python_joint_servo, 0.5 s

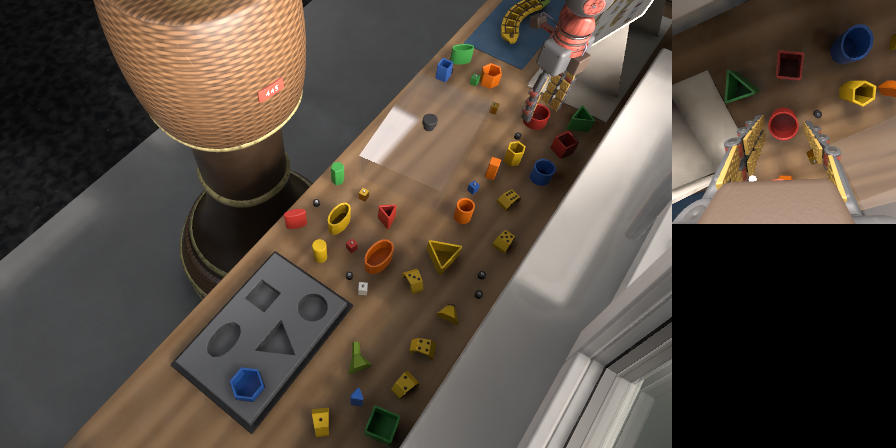R joints -42 58 24 64 0 34 50, 540 459 810, 0 -1 -100, -14 -99 1, 62. Torso joints 372. Base. Camera 859 -409 1684, -39 34 -85, 68 74 -2
arm.servo_j([-0.733, 1.007, 0.426, 1.119, -0.002, 0.590, 0.873])
arm.gripper.move(0.062)
torso.move(0.372)
base.move(0.000, 0.000, 0.000)

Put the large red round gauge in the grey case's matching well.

arm.servo_j([-0.733, 1.030, 0.426, 1.102, -0.002, 0.584, 0.873])
arm.gripper.move(0.022)
